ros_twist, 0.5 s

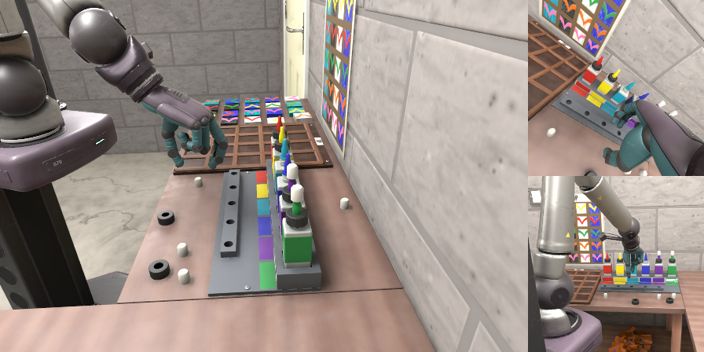R 480 -19 104, 0 0 -100, 94 33 0, 44, tips 15 18 124, 24 76 125, 7 77 125, -10 40 66, -21 39 59. Base. Camera 797 -510 370, -32 82 -47, 94 34 -4

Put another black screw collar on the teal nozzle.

twist: {linear: {x: -0.079, y: -0.072, z: -0.122}, angular: {x: 0.01, y: 0.01, z: 0.27}}
gripper: {position: 0.044}
thumb: {thumb_x: 0.000, thumb_y: 0.000, thumb_z: 0.000}
index: {index_x: 0.000, index_y: 0.000, index_z: 0.000}
middle: {middle_x: 0.000, middle_y: 0.000, middle_z: 0.000}
ring: {ring_x: 0.000, ring_y: 0.000, ring_z: 0.000}
little: {little_x: 0.000, little_y: 0.000, little_z: 0.000}
cmd_vel: {linear: {x: 0.000, y: 0.000}, angular: {z: 0.000}}
